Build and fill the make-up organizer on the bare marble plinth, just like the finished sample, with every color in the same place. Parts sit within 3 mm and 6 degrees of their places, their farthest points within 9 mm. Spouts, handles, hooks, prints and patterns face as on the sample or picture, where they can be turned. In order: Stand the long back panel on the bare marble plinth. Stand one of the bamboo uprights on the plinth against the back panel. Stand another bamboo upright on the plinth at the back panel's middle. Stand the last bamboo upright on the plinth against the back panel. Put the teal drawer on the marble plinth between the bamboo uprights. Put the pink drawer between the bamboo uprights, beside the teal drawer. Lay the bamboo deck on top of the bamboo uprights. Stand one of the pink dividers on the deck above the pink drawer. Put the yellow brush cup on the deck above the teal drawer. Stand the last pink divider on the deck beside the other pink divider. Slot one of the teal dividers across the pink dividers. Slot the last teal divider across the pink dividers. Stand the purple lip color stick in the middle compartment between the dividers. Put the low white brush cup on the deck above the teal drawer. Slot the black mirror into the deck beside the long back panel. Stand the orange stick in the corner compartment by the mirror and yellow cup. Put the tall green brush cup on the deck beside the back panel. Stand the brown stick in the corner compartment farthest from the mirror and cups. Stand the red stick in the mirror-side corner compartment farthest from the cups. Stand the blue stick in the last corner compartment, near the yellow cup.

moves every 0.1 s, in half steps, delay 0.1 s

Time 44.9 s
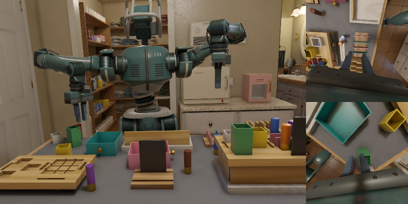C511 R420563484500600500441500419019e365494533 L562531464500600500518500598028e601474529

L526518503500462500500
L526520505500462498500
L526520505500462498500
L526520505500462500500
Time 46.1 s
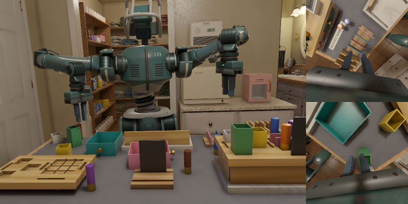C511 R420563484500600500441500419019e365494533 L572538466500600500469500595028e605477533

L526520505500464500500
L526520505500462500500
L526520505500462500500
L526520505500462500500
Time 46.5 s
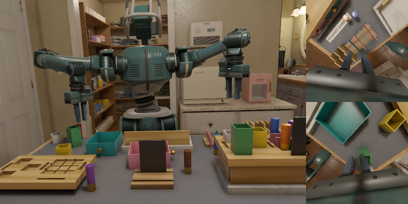C511 R420563484500600500441500419019e365494533 L577542467500600500448500585028e608480535

L528520502500462500500
L528520502500462500500e512520507
L528520504500462500500e515524509
L526520505500462498500
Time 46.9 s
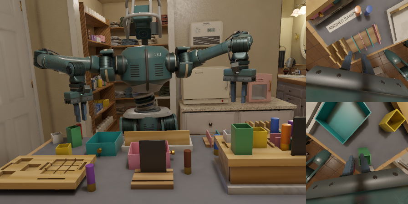C511 R420563484500600500441500419019e365494533 L583546467500600500426500567028e610483537

L526520505500462498500
L526520505500462500500
L528520502500462500500
L528520502500462500500
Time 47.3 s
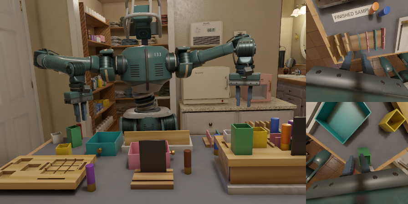C511 R420563484500600500441500419019e365494533 L588550468500600500410500544028e613486539

L526520505500464500500e511520509
L526522505500464500500e511522509
L524532503500466500500
L520542503500472500500
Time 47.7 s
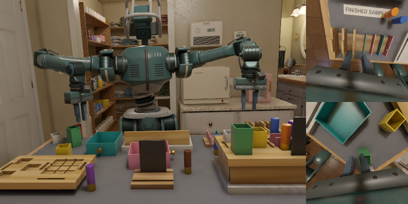C511 R420563484500600500441500419019e365494533 L594555469500600500402500519028e615489541

L512540503500484500500
L506528500500494500500
L500514500
hold
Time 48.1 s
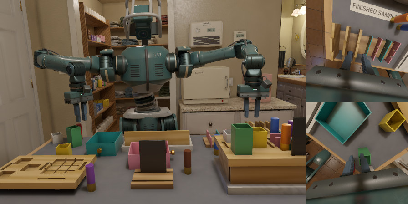C511 R420562484500600500441500419019e365494533 L597562469500600500400500508028e615492541

hold
hold
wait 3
L502512496498498498500
L504526494
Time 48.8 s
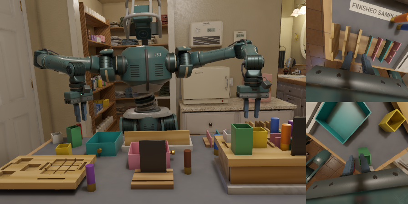C511 R420563484500600500441500419019e365494533 L596562469500600500400500508028e615492541

L504544496
L502552498
L500548500
L500538500
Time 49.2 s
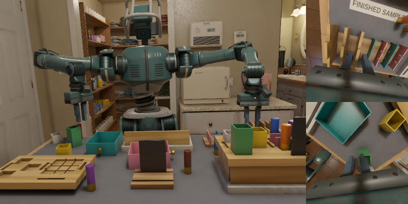C511 R420563484500600500441500419019e365494533 L597573468500600500400500508028e615496539

L500524500
L500512500
hold
hold
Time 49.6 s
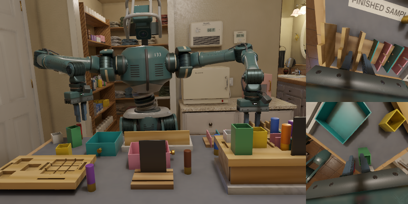C511 R420563484500600500441500419019e365494533 L597576468500600499400500508028e615497538

L500500500500500500472
hold
hold
hold
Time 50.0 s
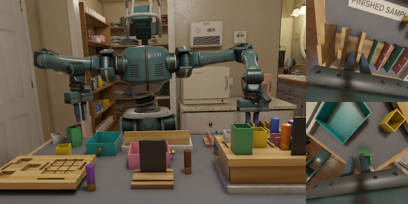C511 R420563484500600500441500419019e365494533 L597576468500600499400500508008e615497538

hold
hold
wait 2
L500472500
L496444500
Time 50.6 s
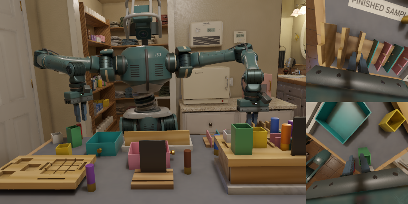C511 R420563484500600500441500419019e365494533 L597576469500600500400500508007e615497538

L472424502e498468506
L444424507
L416442509
L398466510502500500500
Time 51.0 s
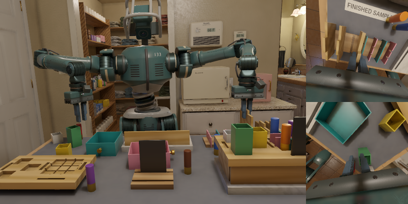C511 R420563484500600500441500419019e365494533 L586560470500600499400501507007e614490539

L390482512
L389484512502500500500e468474462
L389482512e462472458
L389482512e458474456
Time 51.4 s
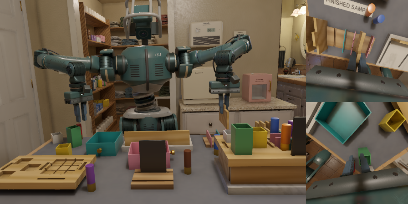C511 R420563484500600500441500419019e365494533 L563556472501600500400501508007e607485531

L389484512502500502500e453478454
L389482512e447478453
L390482512e441478453
L388484512502500500500
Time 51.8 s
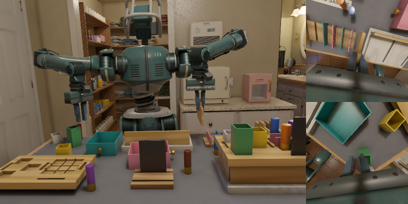C511 R420562484499600500441500419019e365494533 L539552475501600501400500507007e596480521

L388484512
L390482510
L390482510
L390482512
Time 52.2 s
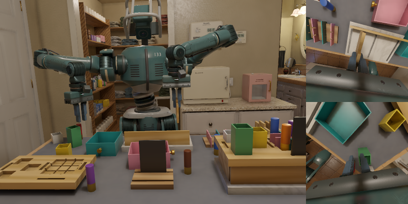C511 R420563484499600500441500419019e365494533 L516549477501600502400501507007e580477511

L389482512502502500500e410484471
L388482512
L388482510
L390486512
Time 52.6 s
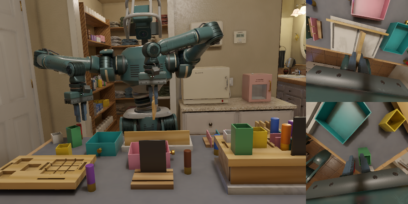C511 R420563484499600500441500419019e365494533 L492545480501600503400501508007e560475506

L392494512500500502500
L398510512502500502500
L430550506
L464588502
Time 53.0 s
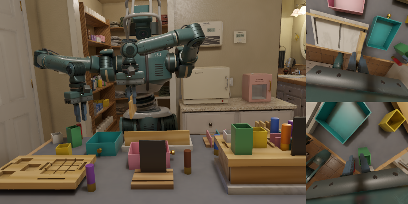C511 R420563484500600500441500419019e365494533 L473546482501600504400500508007e545476504

L490598499
L498588500
L500560500
L502534500
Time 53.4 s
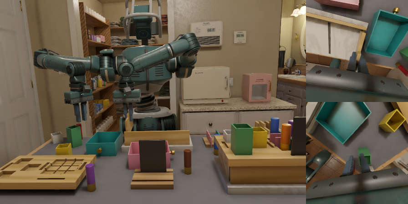C511 R420563484500600500441500419019e365494533 L470566482500600505400500508007e539488501

L502514498
hold
hold
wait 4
L494502504
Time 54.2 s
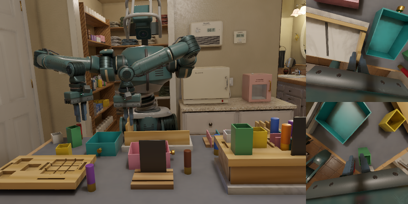C511 R420563484500600500441500419019e365494533 L471568482500600504400500508007e539489501

L490506507500498500500
L492510506
L498512502
L500512500
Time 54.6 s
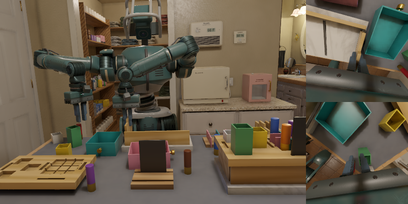C511 R420563484500600500441500419019e365494533 L469569483500600504400500507007e538489500

L500510498
L500508498
L500508496
L500512498498500500500
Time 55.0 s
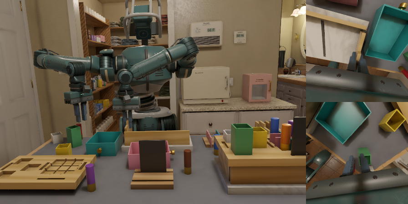C511 R420563484500600500441500419019e365494533 L469571483500600504400500507007e537491500

L500514500494500500500
L500514502492500500500
L500514504494500502500
L502514502496500502500
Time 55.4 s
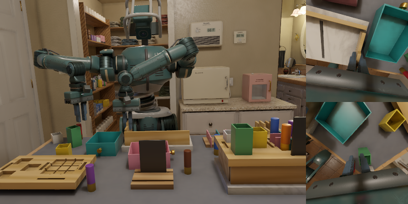C511 R420562484500600500441500419019e365494533 L469573483500600501400500507007e537490500

L500512502
L500510500
hold
hold
